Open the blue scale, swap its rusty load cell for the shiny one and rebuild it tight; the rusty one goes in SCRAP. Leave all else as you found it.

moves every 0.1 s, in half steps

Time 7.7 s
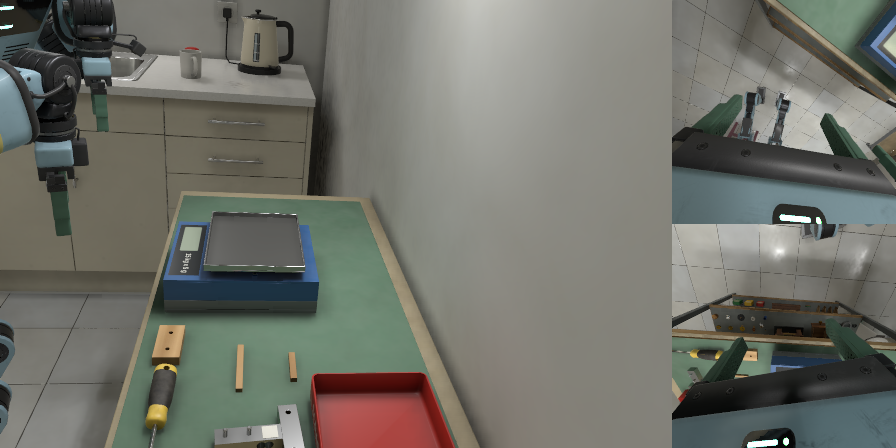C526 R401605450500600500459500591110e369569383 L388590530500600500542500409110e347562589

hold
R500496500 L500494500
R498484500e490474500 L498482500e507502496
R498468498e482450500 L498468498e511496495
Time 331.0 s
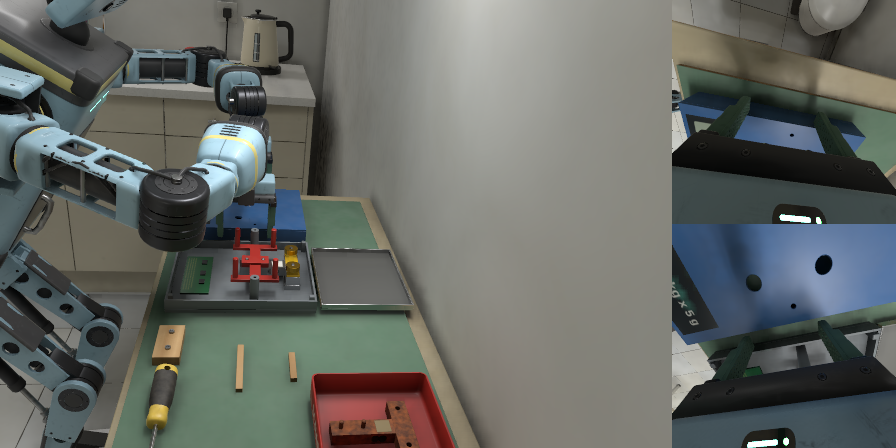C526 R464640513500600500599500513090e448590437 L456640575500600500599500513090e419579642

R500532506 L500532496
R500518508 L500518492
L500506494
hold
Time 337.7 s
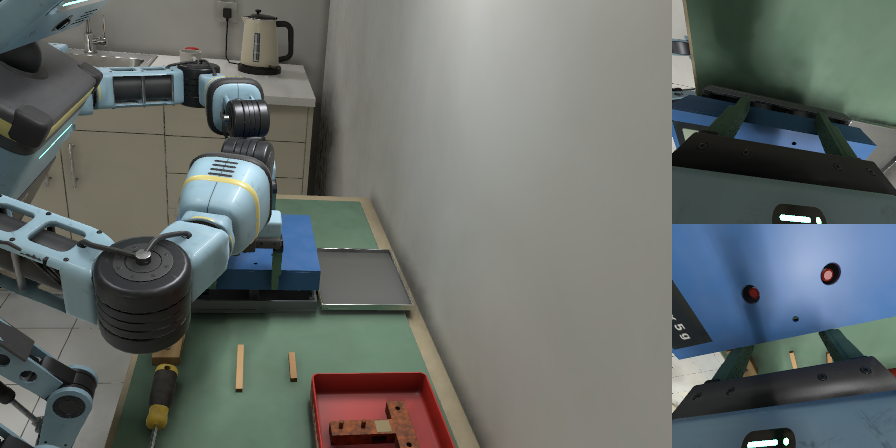C526 R472631451500600499599500513090e456587376 L464631510499600502599500513090e427577577

hold
hold
R497498516
R497500514 L501500484
R497504514 L501504484
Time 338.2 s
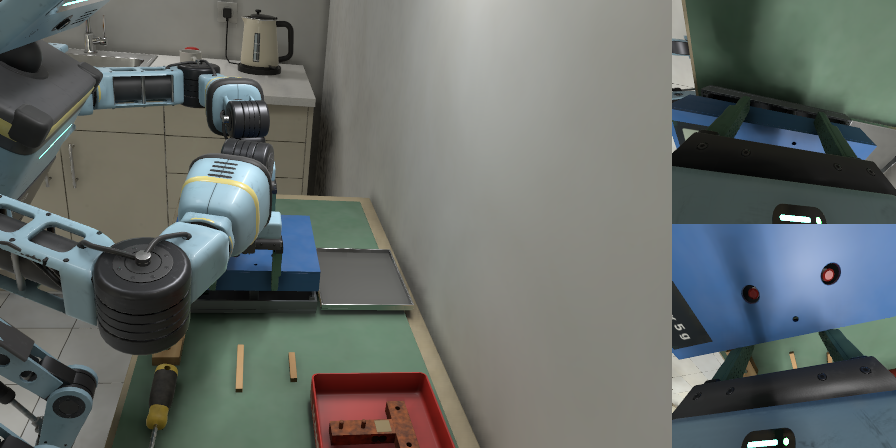C526 R472631451500600499599500513090e456587376 L464631510499600502599500513090e427577577

R497506514 L501508484
R497508516 L501508486
R495508516 L501508486
R495508516 L501508486
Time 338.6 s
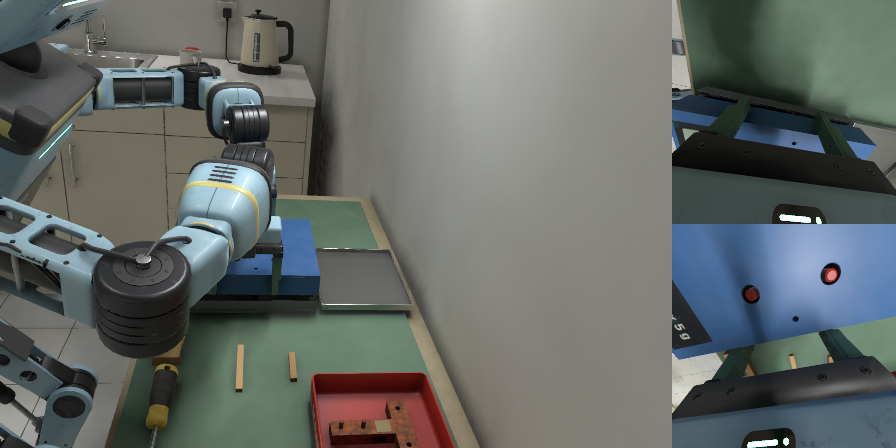C526 R472633451500600499599500513090e456588376 L464633510500600502599500513090e427578577

R495508514 L501506484
R497508514 L501506484
R497506514 L501508484
R497506516 L501508484
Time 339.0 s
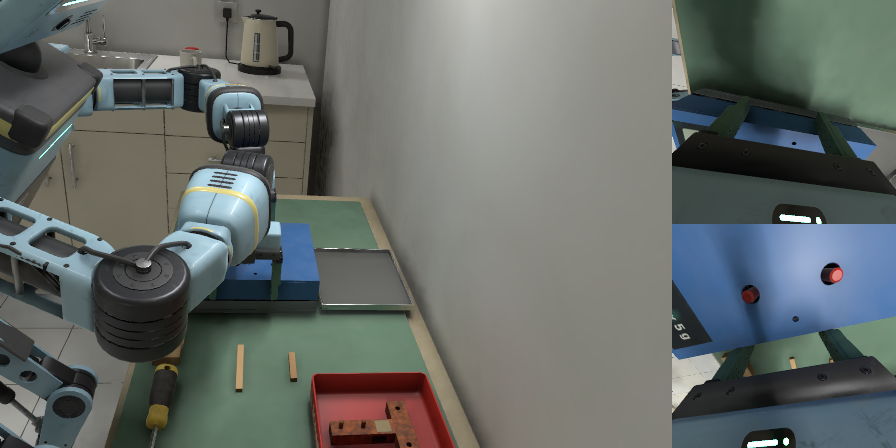C526 R472636451500600499599500513090e455589376 L464636510499600502599500513090e427579577

R497506516 L501506484
R497506514 L501506484
R497506514 L501506484
R502500500500500500500 L502500500500500500500
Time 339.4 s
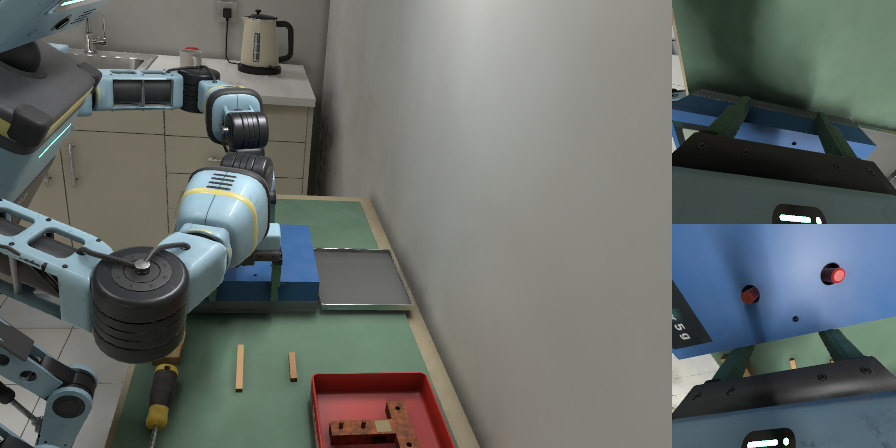C526 R472636451500600499599500513090e455590376 L464636510500600501599500513090e427580577

hold
hold
hold
hold
R500498492 L498500508
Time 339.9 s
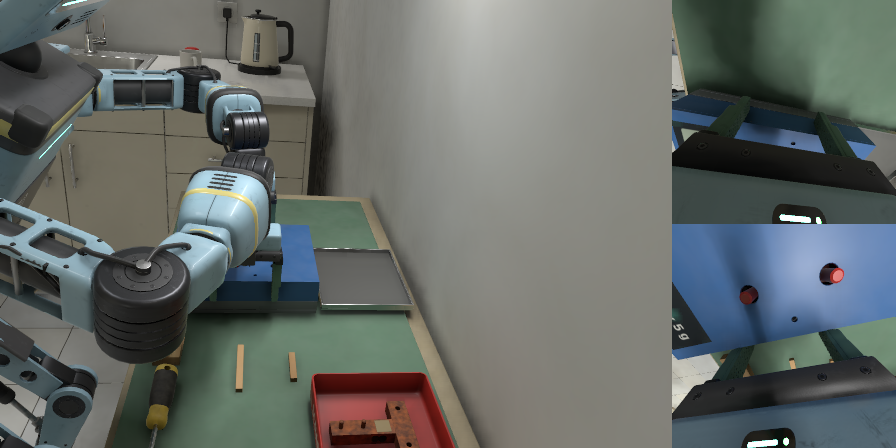C526 R473636451500600499599500513090e455590376 L464636510500600502599500513090e427580577

R501490486 L497492514
R501462486 L497464512
R496434492500496500492 L498436508
R485432489500480500500e501448486 L495430516
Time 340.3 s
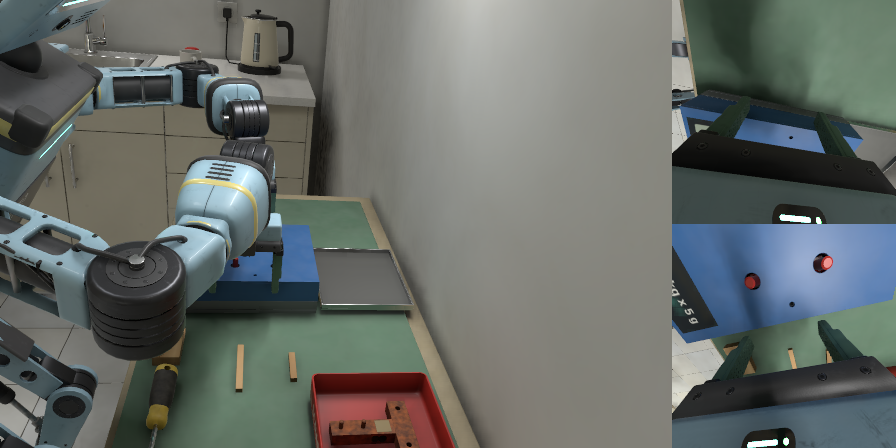C526 R473631448500600499599500513090e455586374 L464631512500600501599500513090e426576579

R473450483500460500476e495450476 L493438530
R459476474500430502500e488474465 L487456553
R446496467500404502480 L482474577
R440506465500392500500 L477488593
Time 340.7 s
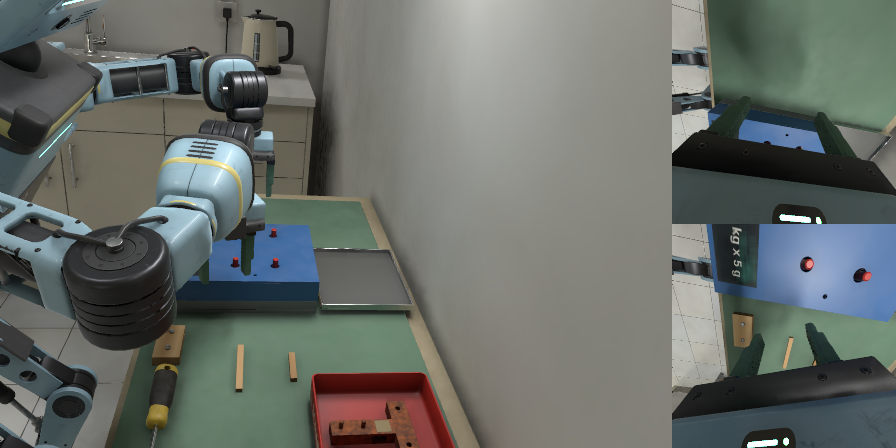C526 R466622444500600500586500550059e453580367 L462620521500600501599500513090e419572586

R438510463500390500479 L475494599498500500500
R438514463500390502500 L475496599
R442516465500394502490e478506465 L477494599
R453528472500416500500e480508469 L477494601e422496542
